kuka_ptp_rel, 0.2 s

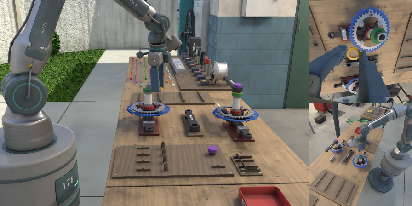R joints -45 17 108 5 49 44, 378 374 171, 1 12 -99, 5 99 12, 37. Torso joints 159. Base. Camera 680 -838 513, -24 92 -32, 97 26 0

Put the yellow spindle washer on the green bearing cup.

PTP_REL {A1 -5.34, A2 -0.52, A3 -1.65, A4 -0.80, A5 1.72, A6 5.97}
GRIP(34.3)
